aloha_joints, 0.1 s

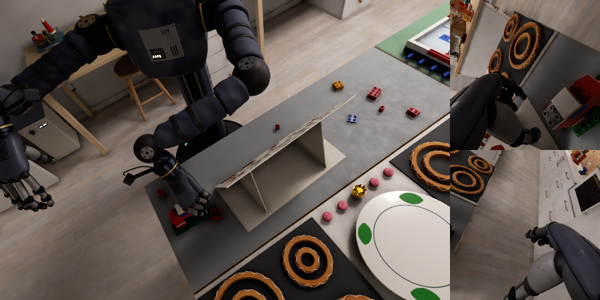R joints 84 43 -52 92 -112 92 -154, 610 -226 334, 0 0 -100, 97 25 0, 96, tips 15 -12 123, 21 106 124, 4 106 125, -13 107 122, -28 104 102. L joints 90 12 -99 79 55 -96 83, 612 85 120, -14 29 -95, -93 -37 3, 35, tips 15 -12 125, 15 -80 126, 6 -44 74, -10 -40 66, -21 -39 59. Torso joints 667. Base. Camera 893 267 796, -55 -12 -83, 4 98 -17
[1.565, 0.215, -1.736, 1.375, 0.966, -1.677, 1.441, 0.36, 0.015, -0.012, 0.125, 0.015, -0.080, 0.126, 0.006, -0.044, 0.074, -0.010, -0.040, 0.066, -0.021, -0.039, 0.059, 1.474, 0.753, -0.905, 1.607, -1.955, 1.603, -2.693, 1.00, 0.015, -0.012, 0.123, 0.021, 0.106, 0.124, 0.004, 0.106, 0.125, -0.013, 0.107, 0.122, -0.028, 0.104, 0.102, 0.667, 0.000, 0.000, 0.000]

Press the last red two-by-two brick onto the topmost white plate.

[1.541, 0.290, -1.728, 1.423, 0.953, -1.586, 1.387, 0.34, 0.015, -0.014, 0.125, 0.015, -0.078, 0.126, 0.006, -0.043, 0.074, -0.011, -0.040, 0.066, -0.021, -0.039, 0.059, 1.474, 0.753, -0.905, 1.607, -1.955, 1.603, -2.693, 1.00, 0.015, -0.012, 0.123, 0.021, 0.106, 0.124, 0.004, 0.106, 0.125, -0.013, 0.107, 0.122, -0.028, 0.104, 0.102, 0.667, 0.000, 0.000, 0.000]
